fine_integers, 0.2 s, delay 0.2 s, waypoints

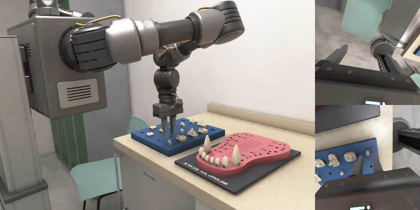R 372 -189 76, 0 0 -100, -100 6 0, 26. L 413 457 268, 0 0 -100, 0 -100 0, 110. Base. Camera -233 -853 400, 62 75 -23, 76 -65 -5
37225,-18869,7608,21565,-22827,34,2572,41313,45727,26809,-31413,25,-8,11000,0,0,0

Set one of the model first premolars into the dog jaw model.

37211,-18712,4241,21696,-22706,48,2572,41353,45706,26800,-31411,26,-3,11000,-1,0,10
